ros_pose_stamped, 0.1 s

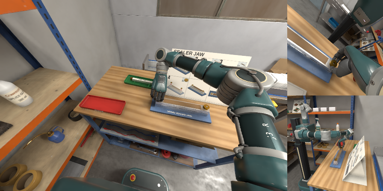R 507 -2 89, 0 2 -100, -100 -4 0, 21, tips 15 29 124, 21 66 125, 4 64 125, -13 61 121, -28 63 109. Base. Camera 132 15 515, 65 14 -75, 21 -98 0
pose: {position: {x: 0.5073, y: -0.0017, z: 0.0890}, orientation: {x: -0.722, y: 0.692, z: 0.006, w: 0.008}}
gripper: {position: 0.0209}
thumb: {thumb_x: 0.0148, thumb_y: 0.0293, thumb_z: 0.1236}
index: {index_x: 0.0206, index_y: 0.0662, index_z: 0.1252}
middle: {middle_x: 0.0037, middle_y: 0.0641, middle_z: 0.1248}
ring: {ring_x: -0.0125, ring_y: 0.0609, ring_z: 0.1212}
little: {little_x: -0.0280, little_y: 0.0629, little_z: 0.1090}
base: {forward: 0.0000, left: 0.0000, turn_left: 0.000}

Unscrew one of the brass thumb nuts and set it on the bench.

pose: {position: {x: 0.5064, y: -0.0020, z: 0.0895}, orientation: {x: -0.716, y: 0.698, z: 0.003, w: 0.005}}
gripper: {position: 0.0065}
thumb: {thumb_x: 0.0158, thumb_y: 0.0363, thumb_z: 0.1226}
index: {index_x: 0.0206, index_y: 0.0622, index_z: 0.1242}
middle: {middle_x: 0.0037, middle_y: 0.0621, middle_z: 0.1248}
ring: {ring_x: -0.0125, ring_y: 0.0617, ring_z: 0.1212}
little: {little_x: -0.0279, little_y: 0.0637, little_z: 0.1090}
base: {forward: 0.0002, left: 0.0000, turn_left: 0.000}
